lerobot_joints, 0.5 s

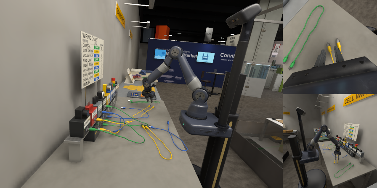R joints 21 43 93 -37 55 123, 417 -252 67, -24 -44 -87, -87 49 0, 30. Torso joints 530. Base. Camera 505 1039 474, 0 -97 -26, -100 -2 9
{"j1.pos": 20.8, "j2.pos": 42.6, "j3.pos": 93.2, "j4.pos": -37.0, "j5.pos": 54.9, "j6.pos": 123.1, "grip.pos": 27, "t1.pos": 530.0, "forward.pos": 0.0, "left.pos": 0.0, "turn_left.pos": 0.0}

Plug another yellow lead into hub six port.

{"j1.pos": 21.4, "j2.pos": 45.8, "j3.pos": 92.5, "j4.pos": -38.3, "j5.pos": 52.7, "j6.pos": 124.5, "grip.pos": 21, "t1.pos": 529.9, "forward.pos": 0.0, "left.pos": 0.1, "turn_left.pos": 0.0}
